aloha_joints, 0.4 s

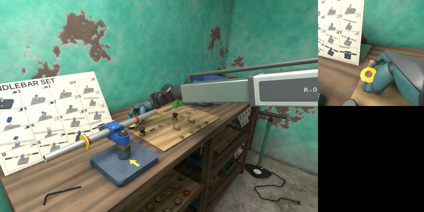R joints -11 75 255 51 -45 -17, 821 301 35, -16 63 -76, 97 24 0, 25, tips 15 14 122, 15 75 123, 7 33 79, -8 29 72, -16 30 62. Torso joints 687. Base. Camera 83 650 433, 77 -53 -36, -56 -83 2
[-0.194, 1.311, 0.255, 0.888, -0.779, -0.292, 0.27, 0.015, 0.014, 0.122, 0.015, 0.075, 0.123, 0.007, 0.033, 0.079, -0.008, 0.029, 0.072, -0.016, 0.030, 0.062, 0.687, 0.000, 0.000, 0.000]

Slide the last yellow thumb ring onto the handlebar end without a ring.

[-0.186, 1.343, 0.249, 0.867, -0.805, -0.264, 0.10, 0.016, 0.026, 0.120, 0.016, 0.062, 0.121, 0.007, 0.031, 0.073, -0.008, 0.028, 0.067, -0.016, 0.030, 0.060, 0.687, 0.000, 0.000, 0.000]
